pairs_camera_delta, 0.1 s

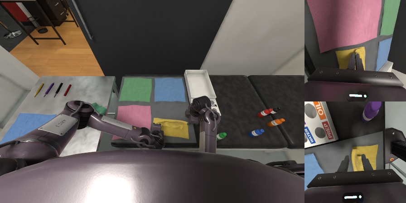R 236 121 703, 0 53 85, -14 84 -52, 39. L 21 170 731, 1 -18 98, 14 -97 -18, 2. Base. Camera 748, 0 -52 -85

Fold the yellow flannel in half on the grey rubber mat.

R: position x=+0 y=+0 z=+0 | L: position x=-1 y=+1 z=-1 rotation rx=+0.4 ry=+0.0 rz=+0.0 grip=+7 | base forward=+0 left=+0 turn_left=+0.0
